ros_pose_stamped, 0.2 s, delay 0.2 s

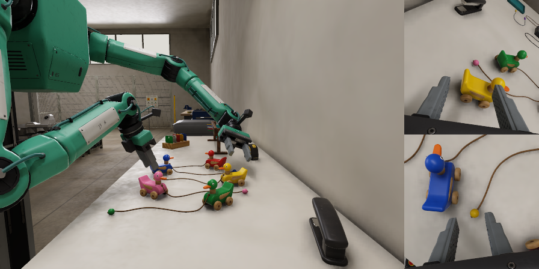R 374 -29 907, 35 28 -90, 62 -79 0, 35. L 664 -37 932, -3 -89 -45, -92 -15 36, 56. Camera 454 -798 1106, 11 98 -14, 99 -11 -1
right_pose: {position: {x: 0.3741, y: -0.0289, z: 0.9071}, orientation: {x: -0.921, y: -0.317, z: -0.214, w: 0.076}}
right_gripper: {position: 0.0351}
left_pose: {position: {x: 0.6642, y: -0.0370, z: 0.9322}, orientation: {x: 0.706, y: -0.476, z: 0.277, w: 0.445}}
left_gripper: {position: 0.0564}

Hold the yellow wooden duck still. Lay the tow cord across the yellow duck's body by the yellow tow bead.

right_pose: {position: {x: 0.3784, y: -0.0269, z: 0.8955}, orientation: {x: -0.922, y: -0.317, z: -0.210, w: 0.078}}
left_pose: {position: {x: 0.6652, y: -0.0510, z: 0.9228}, orientation: {x: 0.706, y: -0.476, z: 0.277, w: 0.445}}
left_gripper: {position: 0.0484}
